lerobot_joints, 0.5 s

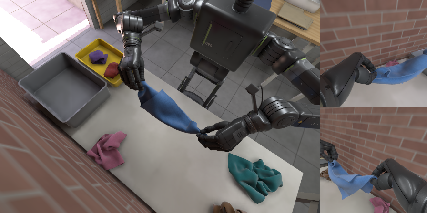R joints 62 50 -37 117 66 -53 42, 499 -110 419, 28 59 -75, 82 26 51, 0, tips 15 43 123, 18 57 125, 5 54 124, -12 50 122, -27 52 110. L joints 100 62 -85 114 78 -47 69, 499 152 386, 12 -58 -81, -99 1 -15, 1, tips 14 -43 122, 16 -60 126, 4 -57 126, -13 -53 122, -27 -52 109. Torso joints 350. Base. Camera 721 93 892, -38 -20 -90, -59 80 7
{"right_j1.pos": 61.6, "right_j2.pos": 50.0, "right_j3.pos": -37.5, "right_j4.pos": 117.3, "right_j5.pos": 66.3, "right_j6.pos": -53.4, "right_j7.pos": 42.2, "right_grip.pos": 0, "right_thumb_x.pos": 14.8, "right_thumb_y.pos": 42.8, "right_thumb_z.pos": 122.8, "right_index_x.pos": 17.8, "right_index_y.pos": 57.1, "right_index_z.pos": 124.8, "right_middle_x.pos": 4.8, "right_middle_y.pos": 53.5, "right_middle_z.pos": 124.3, "right_ring_x.pos": -12.3, "right_ring_y.pos": 50.4, "right_ring_z.pos": 121.5, "right_little_x.pos": -27.3, "right_little_y.pos": 52.1, "right_little_z.pos": 109.5, "left_j1.pos": 100.5, "left_j2.pos": 62.3, "left_j3.pos": -85.4, "left_j4.pos": 114.5, "left_j5.pos": 78.1, "left_j6.pos": -47.3, "left_j7.pos": 69.1, "left_grip.pos": 1, "left_thumb_x.pos": 14.0, "left_thumb_y.pos": -42.7, "left_thumb_z.pos": 122.0, "left_index_x.pos": 16.0, "left_index_y.pos": -59.5, "left_index_z.pos": 126.0, "left_middle_x.pos": 4.3, "left_middle_y.pos": -57.4, "left_middle_z.pos": 125.8, "left_ring_x.pos": -13.3, "left_ring_y.pos": -52.6, "left_ring_z.pos": 122.0, "left_little_x.pos": -27.2, "left_little_y.pos": -52.2, "left_little_z.pos": 109.3, "t1.pos": 350.4, "forward.pos": 0.0, "left.pos": 0.0, "turn_left.pos": 0.0}

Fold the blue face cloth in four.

{"right_j1.pos": 74.3, "right_j2.pos": 45.2, "right_j3.pos": -42.2, "right_j4.pos": 116.4, "right_j5.pos": 62.1, "right_j6.pos": -70.8, "right_j7.pos": 47.7, "right_grip.pos": 0, "right_thumb_x.pos": 19.4, "right_thumb_y.pos": 71.6, "right_thumb_z.pos": 107.5, "right_index_x.pos": 19.6, "right_index_y.pos": 38.3, "right_index_z.pos": 116.8, "right_middle_x.pos": 4.9, "right_middle_y.pos": 46.3, "right_middle_z.pos": 120.4, "right_ring_x.pos": -12.3, "right_ring_y.pos": 50.3, "right_ring_z.pos": 121.6, "right_little_x.pos": -27.3, "right_little_y.pos": 52.0, "right_little_z.pos": 109.5, "left_j1.pos": 94.5, "left_j2.pos": 64.1, "left_j3.pos": -86.7, "left_j4.pos": 114.0, "left_j5.pos": 79.6, "left_j6.pos": -40.3, "left_j7.pos": 69.2, "left_grip.pos": 0, "left_thumb_x.pos": 19.2, "left_thumb_y.pos": -69.8, "left_thumb_z.pos": 107.8, "left_index_x.pos": 19.8, "left_index_y.pos": -36.4, "left_index_z.pos": 116.5, "left_middle_x.pos": 4.8, "left_middle_y.pos": -46.8, "left_middle_z.pos": 120.6, "left_ring_x.pos": -12.7, "left_ring_y.pos": -51.4, "left_ring_z.pos": 121.6, "left_little_x.pos": -27.3, "left_little_y.pos": -52.1, "left_little_z.pos": 109.3, "t1.pos": 350.7, "forward.pos": -0.1, "left.pos": 0.0, "turn_left.pos": 0.0}
